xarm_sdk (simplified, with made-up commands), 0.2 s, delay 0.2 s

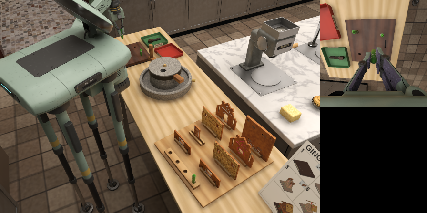R 590 365 205, 7 -5 -100, -91 40 -8, 13. Base. Camera -392 -930 1045, 51 51 -69, 67 -74 -5
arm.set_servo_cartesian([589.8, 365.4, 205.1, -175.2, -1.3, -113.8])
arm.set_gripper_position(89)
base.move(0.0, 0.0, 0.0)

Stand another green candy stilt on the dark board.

arm.set_servo_cartesian([588.8, 420.7, 125.5, -179.5, 0.0, -113.3])
arm.set_gripper_position(48)
base.move(-0.1, 0.1, 0.0)
